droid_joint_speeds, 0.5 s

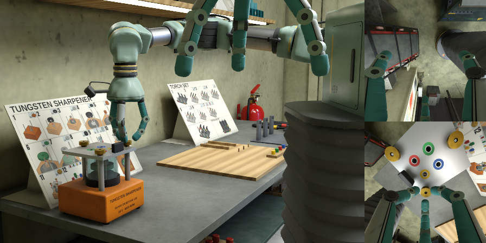R joints 100 33 -103 82 -111 100 -65, 571 -202 192, 0 0 -100, -13 -99 0, 27, tips 0 -22 147, 18 11 147, -19 11 147. L joints -10 125 28 117 -86 105 -86, 346 359 386, 0 0 -100, 0 -100 0, 142, tips 0 82 147, 71 -41 147, -71 -41 147. Torso joints 444. Base. Camera 411 849 397, 2 -99 -16, -100 -2 0

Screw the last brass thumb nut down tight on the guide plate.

[0.08, -0.02, -0.14, -0.01, 0.14, -0.11, -2.01, 0.81, 0.000, 0.000, 0.000, 0.000, 0.000, 0.000, 0.000, 0.000, 0.000, 0.00, 0.00, 0.00, 0.00, 0.00, 0.00, 0.00, 0.00, 0.000, 0.000, 0.000, 0.000, 0.000, 0.000, 0.000, 0.000, 0.000, -0.002, 0.000, 0.000, 0.000]
